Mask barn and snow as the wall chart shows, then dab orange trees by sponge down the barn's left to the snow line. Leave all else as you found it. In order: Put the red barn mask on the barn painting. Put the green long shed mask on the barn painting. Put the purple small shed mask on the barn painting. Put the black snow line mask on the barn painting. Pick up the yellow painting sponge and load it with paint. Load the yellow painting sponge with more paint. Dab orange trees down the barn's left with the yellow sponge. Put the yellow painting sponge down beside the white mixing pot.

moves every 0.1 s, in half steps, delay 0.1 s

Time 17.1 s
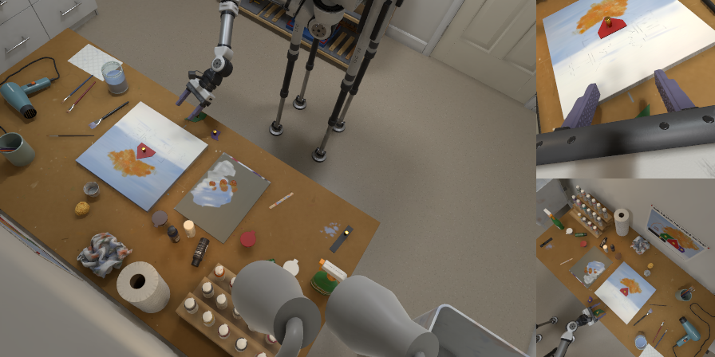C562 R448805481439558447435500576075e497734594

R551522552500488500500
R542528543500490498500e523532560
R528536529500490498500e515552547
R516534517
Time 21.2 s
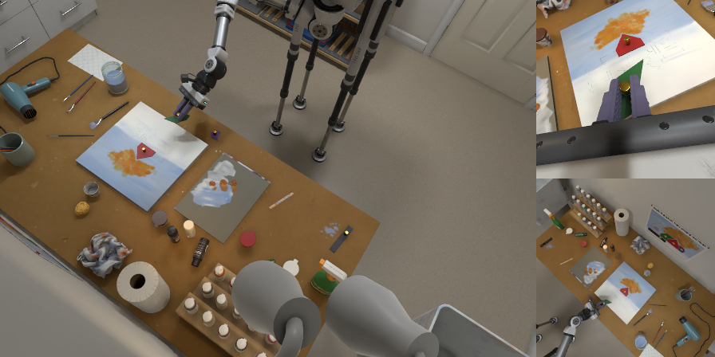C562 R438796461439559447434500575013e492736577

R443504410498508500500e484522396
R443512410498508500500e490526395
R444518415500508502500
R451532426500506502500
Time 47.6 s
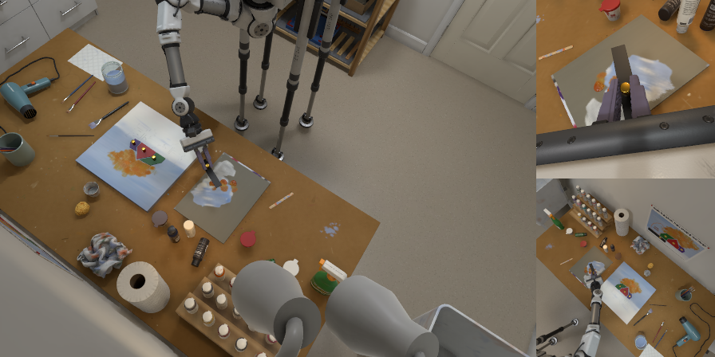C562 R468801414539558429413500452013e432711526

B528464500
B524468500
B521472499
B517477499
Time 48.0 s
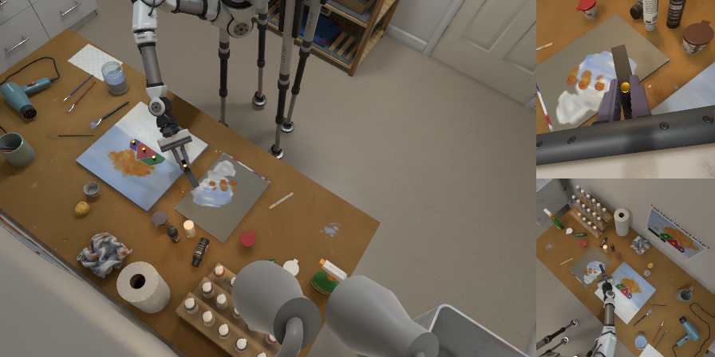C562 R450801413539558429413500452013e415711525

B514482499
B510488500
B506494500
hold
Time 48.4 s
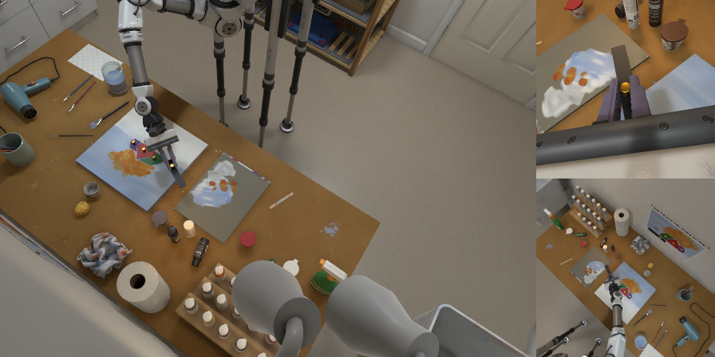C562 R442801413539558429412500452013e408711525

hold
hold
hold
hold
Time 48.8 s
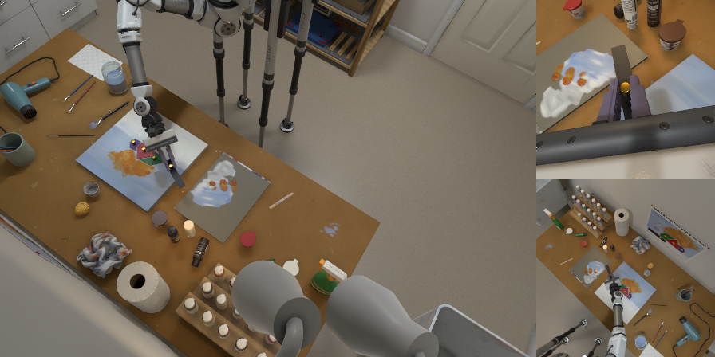C562 R442801413539558429412500452013e408711525

R493502519500490500500
R486506540500480500500
R475510557500470500500e502488516
R474514567500466500500e495496519
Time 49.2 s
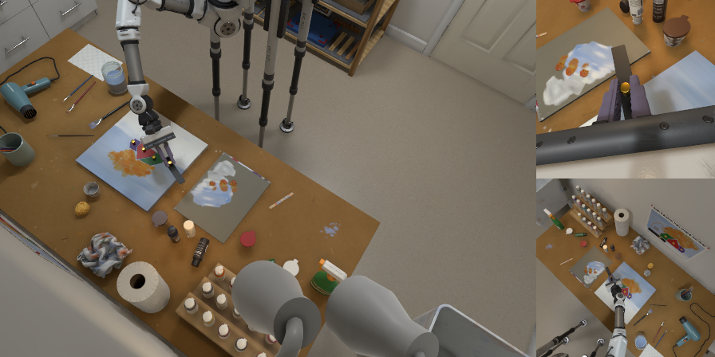C562 R439802419547558434419500442013e408709527

R473518571502468500500e490500523
R473520571500472500500e484510528
R476526561500476500500e478524527
R478532551500478500500e479528519
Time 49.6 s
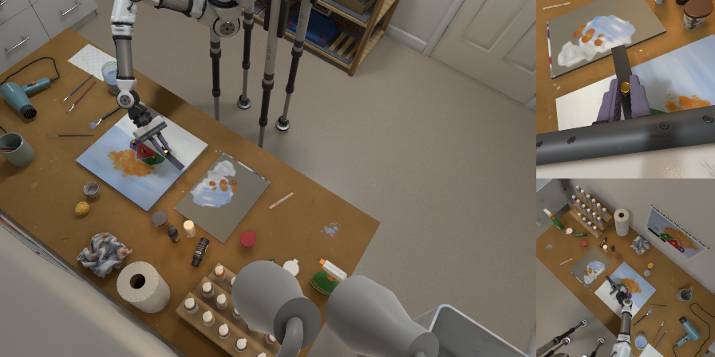C562 R434806433559558444432500427013e405711532

R485536534502482500500e486528502
R491534521502486500500
R499522508500490500500
hold
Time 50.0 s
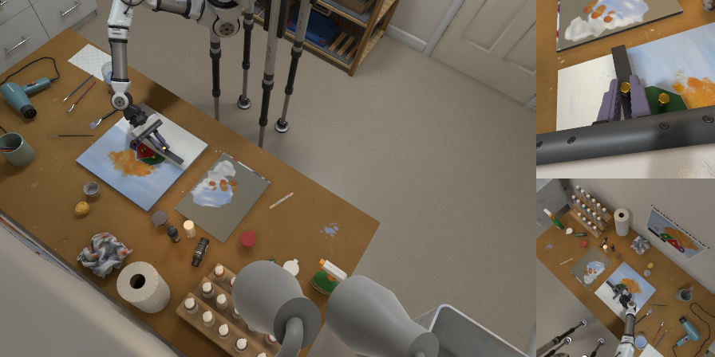C562 R432812438565559452440500420013e403716532

hold
hold
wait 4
R502502498500502502500
R503506496
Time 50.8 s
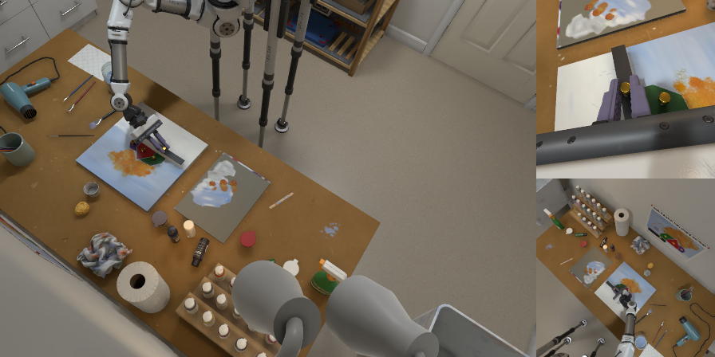C562 R432812438565559452440500420013e403716532

R501510496
R500512498
R500514500
R500512500
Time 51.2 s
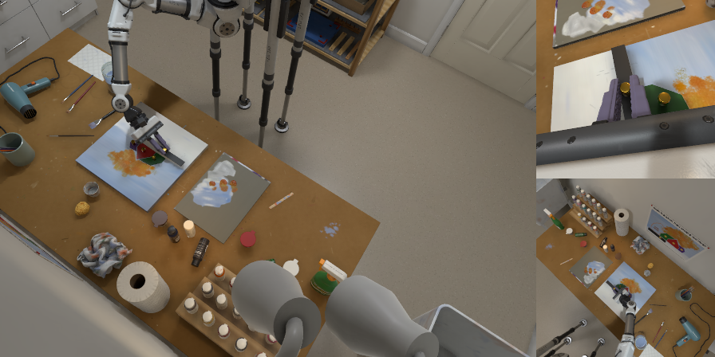C562 R432814437564559451440500420013e402717531

R500512500
R500512500
R500512500
R500512500
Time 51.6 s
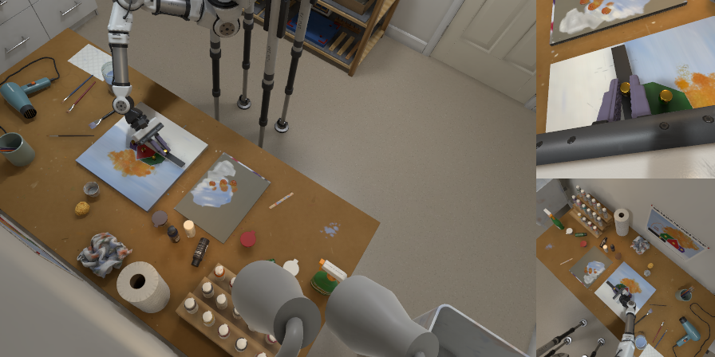C562 R432817437564559451440500420013e402719531

R500512500
R500500500
hold
hold
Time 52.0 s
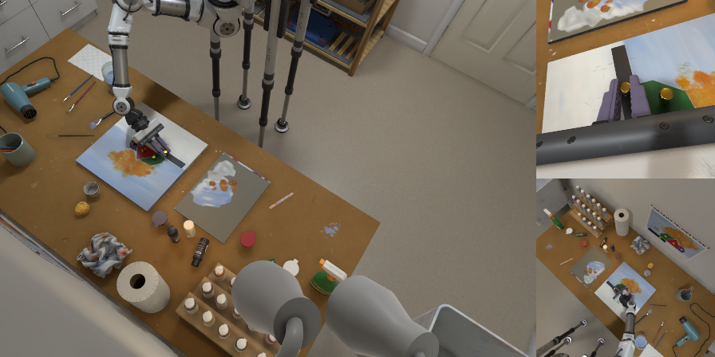C562 R432818437564559451440500420013e401720530

hold
hold
hold
R500500500500500500517
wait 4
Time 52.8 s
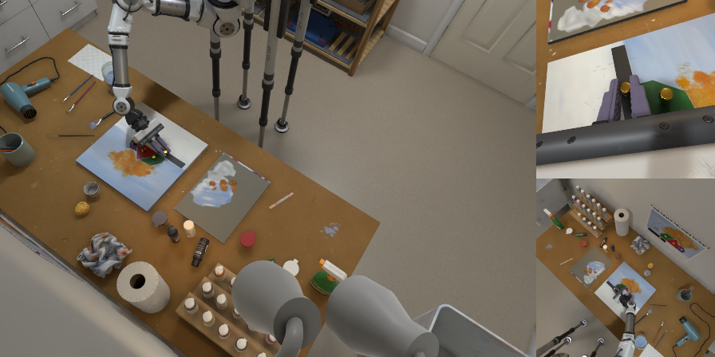C562 R432818437564559451440500420020e401720530

hold
R500500500500502500500
R513494492502510500500
R532486479502522500500
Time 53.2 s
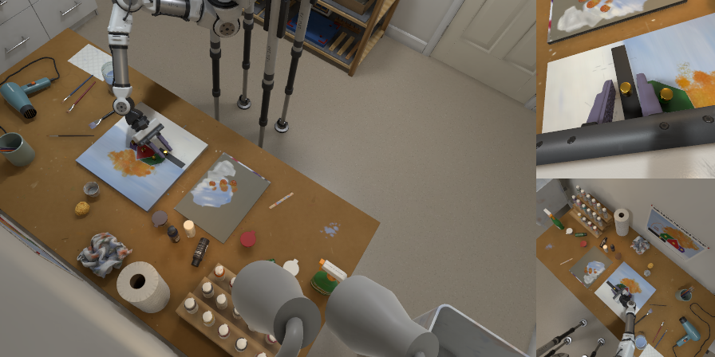C562 R432818437564559450439500421030e402719531

R548478465502532502500
R551474457504538503540
R534478451504540501540
R507486442504540501540
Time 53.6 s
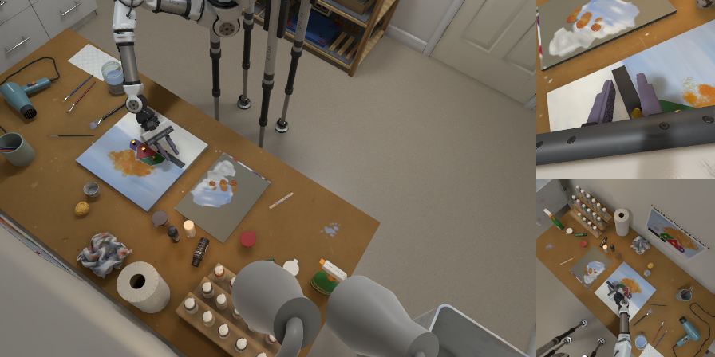C562 R441813430551561439423501437030e403715531

R470500447504542501540
R442510459504542503540
R422514470504542503539
R417512473504540503500
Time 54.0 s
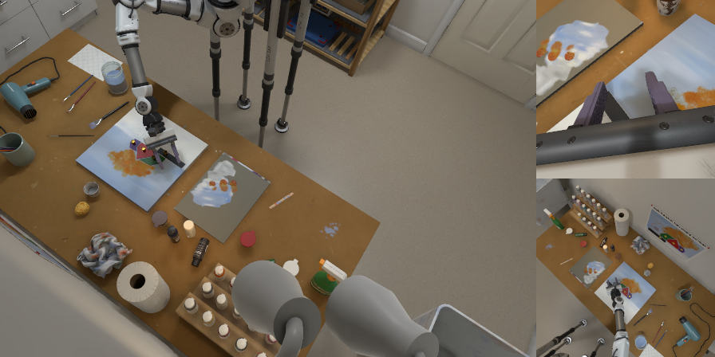C562 R434814421531563429408501461067e401720531

R417506471502540502500
R418500469502542502500
R412492464504542501500e490528498
R405484457504540501500
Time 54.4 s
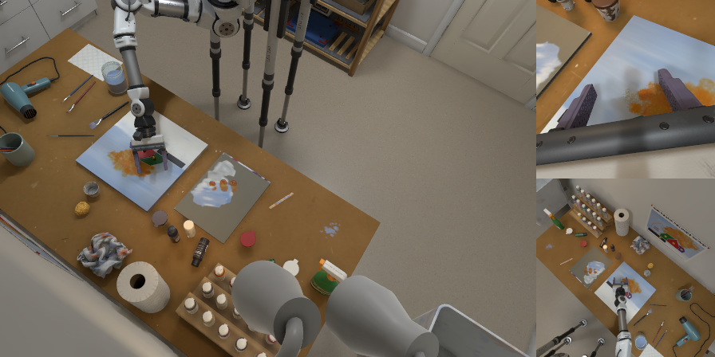C562 R415815414506565425400500492085e398726532

R400476450504538501500e501514478
R397468446502538500500e499524478
R397460444502538498500e500530474
R400458442504540499500e508522461
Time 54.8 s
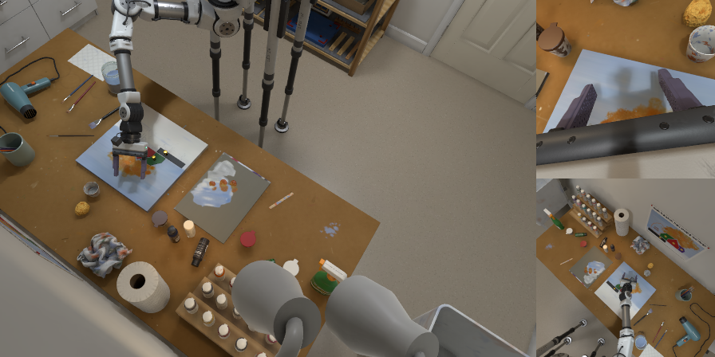C562 R398810404489567427401500515085e399730527

R402456442504540499500e516512448
R404460441502538500500e524508437
R408474441502536500500
R414492442502534500500
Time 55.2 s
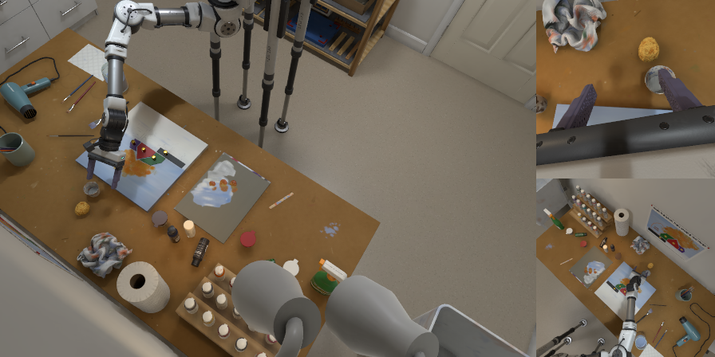C562 R378802393471569434409501540085e403733515

R431516449502530500500
R452536458502526500500
R472548469502522500500
R483546477502518502500
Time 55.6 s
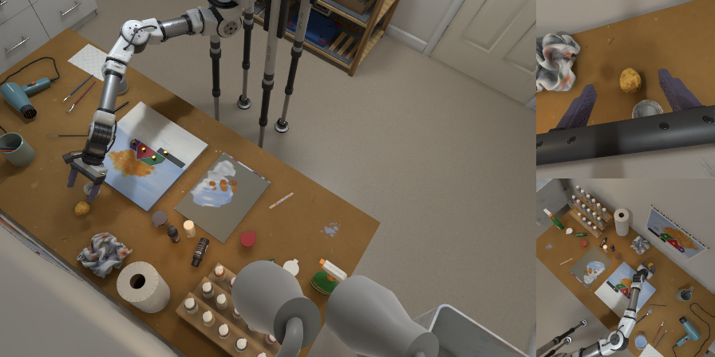C562 R366806384460571442418501558085e409742502

R492532487500512502500
R497514493
hold
hold
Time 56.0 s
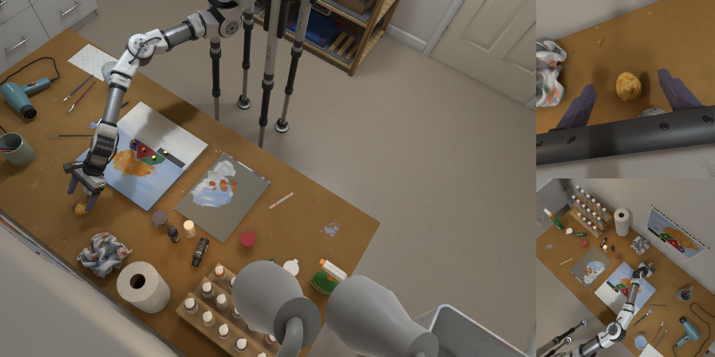C562 R364811381455571445423500563085e411746498

hold
R495516491500500500487
R492532485
R491544482
R490540486
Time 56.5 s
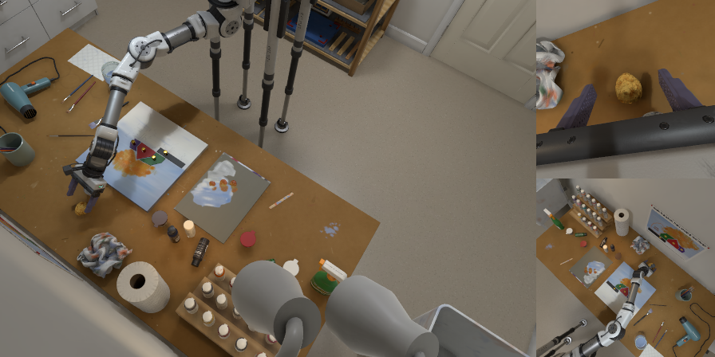C562 R363816379455571445423500563085e414751495

R493532491
R495526493
R497516495
hold
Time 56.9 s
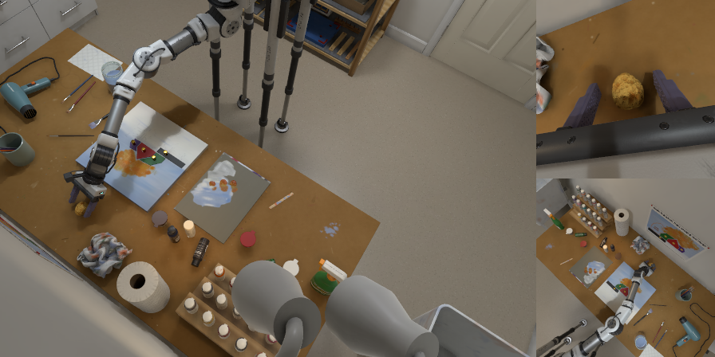C562 R362822377455571445422500563072e416756492

hold
R500498500500500500460
R500500500500500500460
R500500500500500500460
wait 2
